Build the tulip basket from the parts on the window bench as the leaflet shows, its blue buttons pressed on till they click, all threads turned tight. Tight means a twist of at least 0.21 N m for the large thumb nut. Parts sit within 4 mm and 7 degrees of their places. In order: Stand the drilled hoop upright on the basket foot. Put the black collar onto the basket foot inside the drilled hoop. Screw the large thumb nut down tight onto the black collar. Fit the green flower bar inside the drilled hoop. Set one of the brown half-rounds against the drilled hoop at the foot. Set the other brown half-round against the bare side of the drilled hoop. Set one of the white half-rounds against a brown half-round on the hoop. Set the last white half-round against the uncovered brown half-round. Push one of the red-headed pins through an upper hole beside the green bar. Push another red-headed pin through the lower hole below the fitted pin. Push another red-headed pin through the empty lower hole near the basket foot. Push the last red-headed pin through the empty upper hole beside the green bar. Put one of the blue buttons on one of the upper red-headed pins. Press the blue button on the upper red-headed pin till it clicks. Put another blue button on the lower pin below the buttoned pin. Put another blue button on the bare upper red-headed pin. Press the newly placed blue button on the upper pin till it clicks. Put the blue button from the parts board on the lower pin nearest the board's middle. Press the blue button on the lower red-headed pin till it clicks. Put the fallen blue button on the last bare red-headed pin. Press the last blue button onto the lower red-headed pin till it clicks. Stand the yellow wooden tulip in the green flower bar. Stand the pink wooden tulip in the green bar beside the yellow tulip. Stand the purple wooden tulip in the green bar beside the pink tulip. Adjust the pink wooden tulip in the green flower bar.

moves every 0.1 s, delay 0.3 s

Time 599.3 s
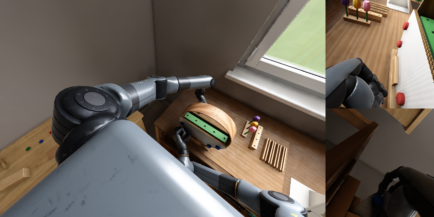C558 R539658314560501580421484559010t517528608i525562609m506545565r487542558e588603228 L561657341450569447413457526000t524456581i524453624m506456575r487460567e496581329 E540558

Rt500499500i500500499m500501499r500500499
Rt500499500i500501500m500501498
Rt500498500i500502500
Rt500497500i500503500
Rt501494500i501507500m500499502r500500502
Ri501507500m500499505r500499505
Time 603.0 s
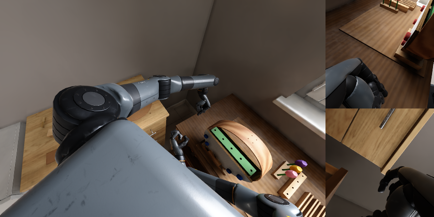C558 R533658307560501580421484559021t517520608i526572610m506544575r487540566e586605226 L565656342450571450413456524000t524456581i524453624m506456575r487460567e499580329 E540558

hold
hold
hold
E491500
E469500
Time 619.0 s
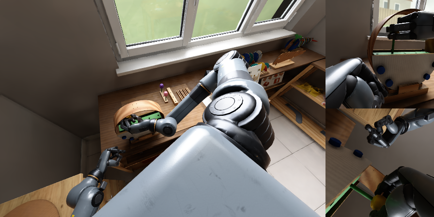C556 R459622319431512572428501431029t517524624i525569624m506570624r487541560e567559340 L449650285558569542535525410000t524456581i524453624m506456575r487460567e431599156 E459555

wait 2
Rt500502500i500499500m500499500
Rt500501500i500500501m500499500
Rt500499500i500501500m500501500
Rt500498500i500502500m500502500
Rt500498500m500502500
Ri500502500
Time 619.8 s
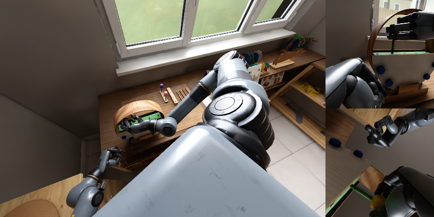C556 R459622318431512572428501431030t517523624i526569625m506570625r487541561e567559340 L449650285558569542535525410000t524456581i524453624m506456575r487460567e431599156 E459555

Rr500499502
Rr500499504
Rr500499504
Rr500500503
hold
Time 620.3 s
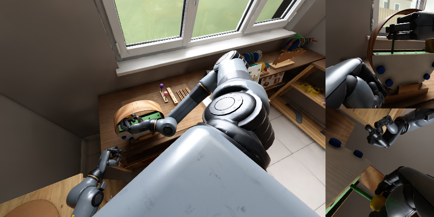C556 R459622318431512572428501431034t517522624i526572625m506572625r487540563e567559340 L449650285558569542535525410000t524456581i524453624m506456575r487460567e431599156 E459555

Rr500500501
hold
hold
Rm500499500
Rt500497500i500503500m500503500
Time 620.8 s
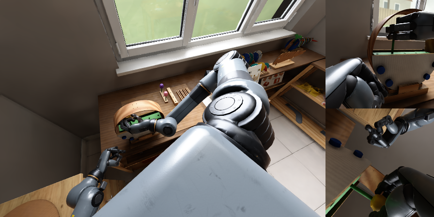C556 R459622318431512572428501431034t517522624i526572625m506572625r487540566e567559340 L449650285558569542535525410000t524456581i524453624m506456575r487460567e431599156 E459555

hold
hold
hold
hold
hold
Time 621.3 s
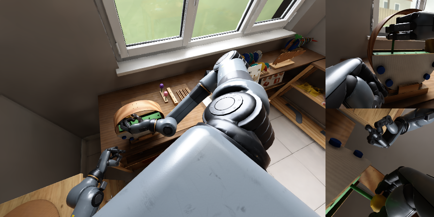C556 R459622318431512572428501431039t516519624i526575625m506575625r487540566e567559340 L449650285558569542535525410000t524456581i524453624m506456575r487460567e431599156 E459555

R503500496e498499501
R507500490
R511499485
R515500482
R520500478
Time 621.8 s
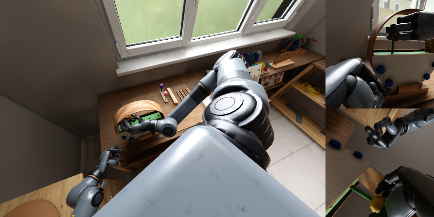C556 R461621316431512572428501431039t516519624i526575625m506575625r487540566e567559340 L449650285558569542535525410000t524456581i524453624m506456575r487460567e431599156 E459555

R526500475
R538500482
R553499496501501501500e527475489
R561500508500502501500
R562501514500502501500
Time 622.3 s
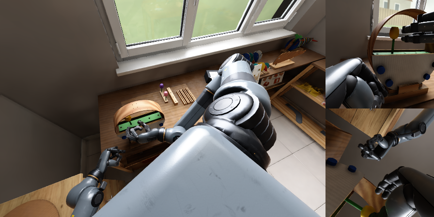C556 R474621306431512572428501431040t516519624i526575625m506575625r487540566e575559337 L449650285559569542535525410000t524456581i524453624m506456575r487460567e431599156 E459555

R560502520500503501500
R558503525499504501500
R553506533498505500500
R548509541498506500500
R538514549498507500500
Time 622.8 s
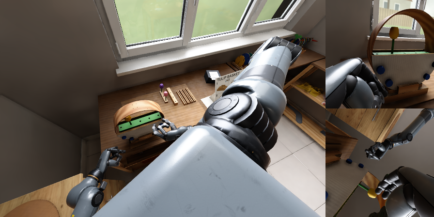C556 R507622313435512575425499434040t516519624i526575625m506575625r487540566e589540327 L449650285558569542535526410000t524456581i524453624m506456575r487460567e431599156 E459555

R526518555499509500500
R512522558499510500500
R501525558499510500500
R493526557499510501500e483525518
R488527555499510501500
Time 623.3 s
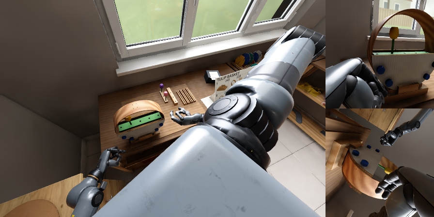C556 R525631340445515582417498445040t516519624i526575625m506575625r487540566e591537325 L449650285558570542535525410000t524456581i524453624m506456575r487460567e431599156 E459555

R484529554500509501500
R482530551500508501500
R482526545500507501500
R484521537500505500500
R489514523500503500500
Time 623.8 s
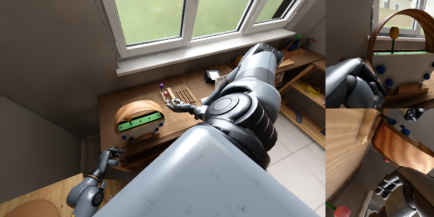C556 R520646370459514590409495459040t516519624i526575625m506575625r487540566e581553334 L449651285558570542535525410000t524456581i524453624m506456575r487460567e431599156 E459555

R495506509
hold
hold
hold
hold
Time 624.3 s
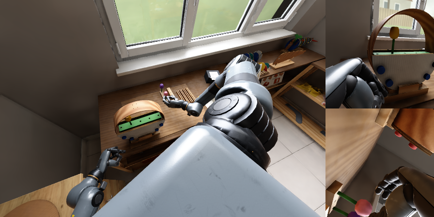C556 R515652381463514592407495463040t516519624i526575625m506575625r487540566e575560336 L449651285558569542535525410000t524456581i524453624m506456575r487460567e431599156 E459555

R496504510497500499500
R493507518494500498500
R492508519494500498500
R493508517496500499500
R493507514e487507505
R495506512e490507503
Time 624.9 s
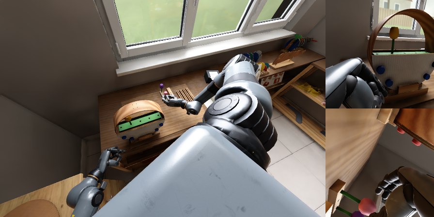C556 R513655386463519591407494464040t516519624i526575625m506575625r487540566e573561337 L449651285558569542535525410000t524456581i524453624m506456575r487460567e431599156 E459555

R497504507e495505501
hold
hold
hold
hold
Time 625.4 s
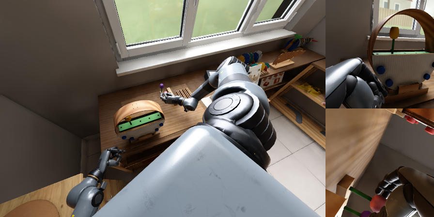C556 R511658392463522590407494464040t516519624i526575625m506575625r487540566e569564338 L449651285558569542535525410000t524456581i524453624m506456575r487460567e431599156 E459555

Rt500505500i500496500m500497500
Rt500507500i499494500m500495500
Rt500507500m500495500
Rt500505500i499494500m500495500
Rt500502499i500498499m500499499
Rt501507498i500497499m500497499r500500499
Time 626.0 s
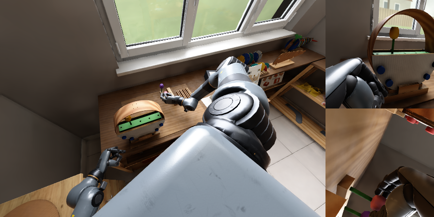C556 R511658392463522590407494464030t516524624i526570625m506571625r487540566e569564338 L449651285558569542535525410000t524456581i524453624m506456575r487460567e431599156 E459555

Rt501512497i500496499m500496498r500500497
Rt501513497i500495499m500495498
R500498500m500494498r500500497
R500489500i500494499r500500497
R500479500r500500497
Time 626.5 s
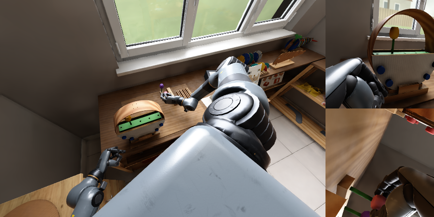C556 R511658392463522590407494464027t517526623i525568625m506571624r487540564e569564338 L449651285558569542535525410000t524456581i524453624m506456575r487460567e431599156 E459555

R500474500r500500497
R500473497
R503474483500498499500r500501497
R507476466500497499500
R511480453500496499500
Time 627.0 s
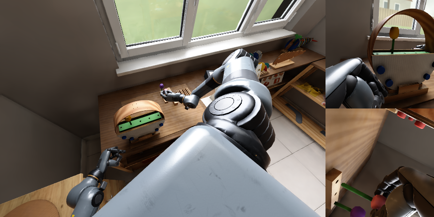C556 R511647391464522591407494464027t517526623i525568625m506571624r487540560e574554338 L449651285558569542535525410000t524456581i524453624m506456575r487460567e431599156 E459555

R513483447500494498500r500501499
R514485445500493498500
R515486444500493499500
R515486444500493499500
R515486444500492499500
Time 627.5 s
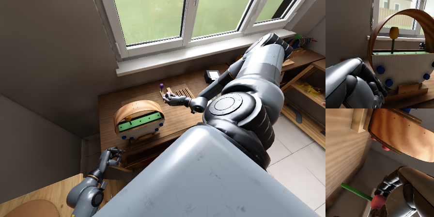C556 R516636367457524587410497456027t516526623i525568625m506571624r487542557e585540331 L449650285559569542534526410000t524456581i524453624m506456575r487460567e431599157 E459555

R512485443501491500500
R507484443503490500500
R498483445504488501500
R487482447505487502500
R473483453506486503500
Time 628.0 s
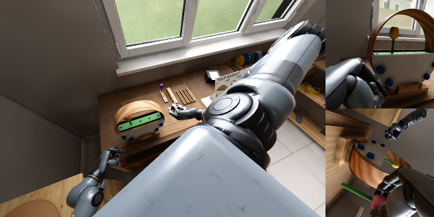C556 R522628335445523580418499443027t516526623i525568625m506571624r487542557e593531322 L449650285558569542534525410000t524456581i524453624m506456575r487460567e431599157 E459555

R462484460507486504500
R454486468508487505500e489516517
R450488474508488505500e483522522
R448490480508489505500
R449493485507490504500
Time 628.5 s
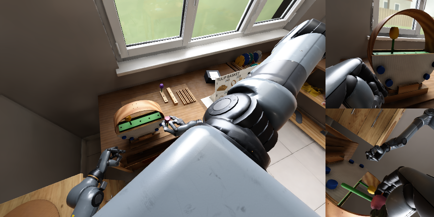C556 R505618311426509567433503425027t516526623i525568625m506571624r487542557e591534324 L449650285558569542535526410000t524456581i524453624m506456575r487460567e431599157 E459555

R457497494506492503500
R468500501504495502500
R483501503
R495500502500499500500
R501500501
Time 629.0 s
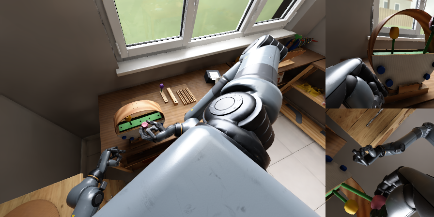C556 R481615305416496554446508416027t516526623i525568625m506571624r487542557e580546335 L449651285558569542535525410000t524456581i524453624m506456575r487460567e431599156 E459555

hold
hold
R500500500
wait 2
R496500509
R492501518499500500500
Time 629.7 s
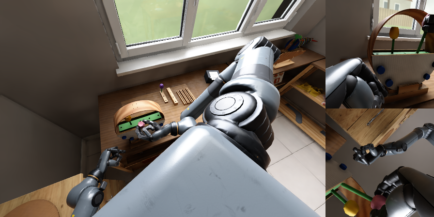C556 R480615305416496553446508416027t516526623i525568625m506571624r487542557e579546335 L449651285558569542535525410000t524456581i524453624m506456575r487460567e431599156 E459555

R491501520
R492502517498500500500
R493502515
R495502513
R496503512499500500500
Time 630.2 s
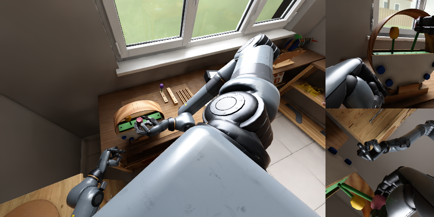C556 R476615313416497553446507416027t516526623i525568625m506571624r487542557e578545336 L449651285558569542535525410000t524456581i524453624m506456575r487460567e431599156 E459555

R496503511
R497502507
hold
R500500500
hold
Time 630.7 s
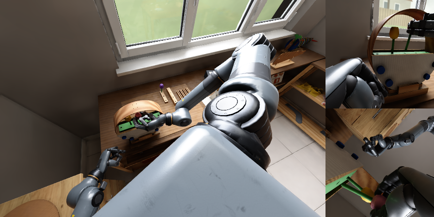C556 R474617319415498553447506416027t516526623i525568625m506571624r487542557e576545337 L449651285558569542535525410000t524456581i524453624m506456575r487460567e431599156 E459555

hold
R500502501498500499500
R500504502497500499500
R500504503497500499500
R500503503496500498500
